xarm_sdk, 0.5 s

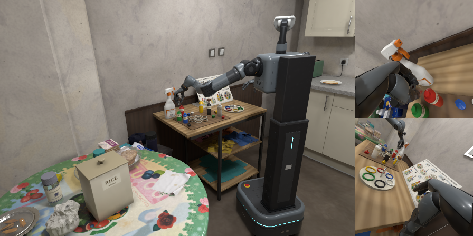R 706 -160 135, 7 28 -96, 26 92 29, 96, tips 17 -13 122, 29 106 123, 6 107 125, -18 107 121. L 530 596 160, 1 1 -100, -59 -81 -1, 10, tips 17 -33 124, 25 -60 124, 6 -59 125, -13 -41 58. Base. Camera -1325 986 762, 91 -18 -37, -21 -98 -5
right.set_servo_cartesian([706.5, -160.3, 134.9, 163.3, -0.4, 164.3])
right.set_gripper_position(850)
right.move_thumb(16.7, -12.8, 121.7)
right.move_index(29.1, 106.4, 123.3)
right.move_middle(5.6, 106.9, 124.8)
right.move_ring(-18.0, 107.3, 121.0)
left.set_servo_cartesian([530.4, 596.2, 160.4, -179.4, -0.2, -35.9])
left.set_gripper_position(90)
left.move_thumb(17.2, -32.8, 123.6)
left.move_index(24.7, -60.4, 124.5)
left.move_middle(5.6, -58.6, 125.1)
left.move_ring(-13.4, -41.2, 57.5)
base.move(0.0, 0.0, 0.0)

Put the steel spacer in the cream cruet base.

right.set_servo_cartesian([706.6, -160.5, 134.8, 163.3, -0.3, 164.3])
right.set_gripper_position(845)
right.move_thumb(16.8, -12.9, 122.3)
right.move_index(29.1, 106.5, 123.3)
right.move_middle(5.6, 107.1, 124.8)
right.move_ring(-18.5, 107.2, 121.0)
left.set_servo_cartesian([541.6, 467.2, 156.5, -179.5, -0.4, -48.1])
left.set_gripper_position(0)
left.move_thumb(19.5, -48.4, 118.7)
left.move_index(23.7, -52.5, 121.7)
left.move_middle(5.6, -49.9, 121.2)
left.move_ring(-13.4, -42.0, 57.1)
base.move(0.1, 0.0, 0.0)
